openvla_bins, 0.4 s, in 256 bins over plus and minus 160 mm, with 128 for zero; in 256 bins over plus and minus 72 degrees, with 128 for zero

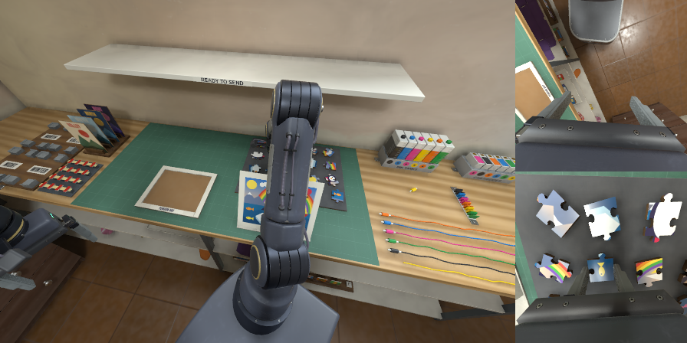R 69 -6 869, 0 66 75, 9 -75 66, 44. L -425 189 412, 0 66 75, -60 60 -53, 110. Base. Head -53 49. Camera 675, 0 -66 -75

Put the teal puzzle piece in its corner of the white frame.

123 120 117 128 125 125 80 128 128 128 128 128 128 255 128 128 128 128 128
